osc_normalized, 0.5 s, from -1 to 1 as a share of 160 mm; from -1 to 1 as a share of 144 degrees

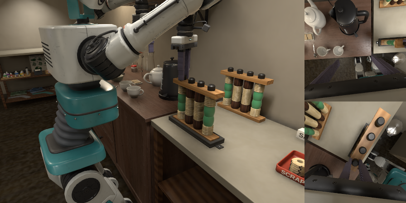R 420 -146 222, 0 0 -100, -96 -29 0, 27. L 400 140 314, 0 0 -100, 0 -100 0, 128. Base. Camera -153 -771 443, 51 78 -37, 83 -56 -2

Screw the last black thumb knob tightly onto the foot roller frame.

[-0.002, -0.001, -0.001, -0.001, 0.001, -0.130, 0.35, 0.000, 0.000, 0.000, 0.000, 0.000, 0.000, -1.00, 0.000, 0.000, 0.000]
